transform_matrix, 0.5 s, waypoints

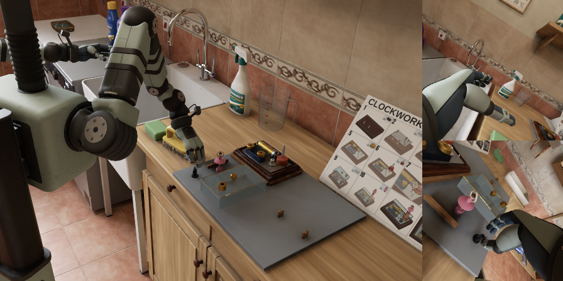R 375 -254 62, -2 -4 -100, -44 -90 5, 20, tips 12 23 104, 19 56 105, 5 56 105, -9 34 55. L 534 202 271, 19 -97 -15, -98 -19 0, 81, tips 13 10 103, 18 -89 104, 3 -89 105, -11 -90 102. Base. Camera -514 -808 761, 75 42 -51, 50 -86 3
right matrix: 0.898 -0.440 -0.019 0.375 -0.441 -0.897 -0.043 -0.254 0.002 0.047 -0.999 0.062; gripper: 0.020; thumb: 0.012 0.023 0.104; index: 0.019 0.056 0.105; middle: 0.005 0.056 0.105; ring: -0.009 0.034 0.055
left matrix: 0.033 -0.982 0.188 0.534 -0.144 -0.191 -0.971 0.202 0.989 0.005 -0.147 0.271; gripper: 0.081; thumb: 0.013 0.010 0.103; index: 0.018 -0.089 0.104; middle: 0.003 -0.089 0.105; ring: -0.011 -0.090 0.102
base: 0.000 0.000 0.000

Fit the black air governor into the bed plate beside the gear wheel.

right matrix: 0.898 -0.440 -0.019 0.374 -0.441 -0.897 -0.043 -0.258 0.002 0.047 -0.999 0.028; gripper: 0.021; index: 0.019 0.057 0.105; middle: 0.005 0.057 0.105; ring: -0.009 0.034 0.054
left matrix: 0.032 -0.982 0.188 0.534 -0.144 -0.191 -0.971 0.202 0.989 0.004 -0.147 0.270
